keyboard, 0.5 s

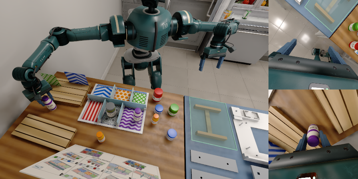R -464 634 408, 0 100 0, -66 0 -75, 41. L 469 526 595, 7 95 -29, -97 0 -23, 110. Base. Camera 710, 3 78 62, 100 -3 0

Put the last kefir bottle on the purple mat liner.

R> r18 x12
